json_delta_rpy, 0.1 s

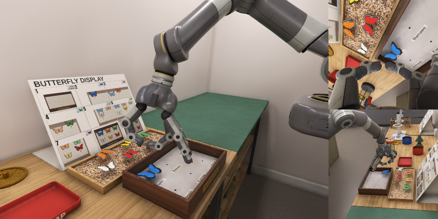R 470 447 913, 10 24 -96, -86 -47 -21, 8, tips 0 -16 158, 30 124 157, 0 15 160, -30 124 157. Base. Camera 131 819 1156, 57 -78 -26, -80 -60 5

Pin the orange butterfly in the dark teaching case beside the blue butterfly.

{"arm": {"position": {"x": 9.5, "y": 2.7, "z": 5.2}, "rotation": {"roll": 3.1, "pitch": -2.4, "yaw": -1.6}}}
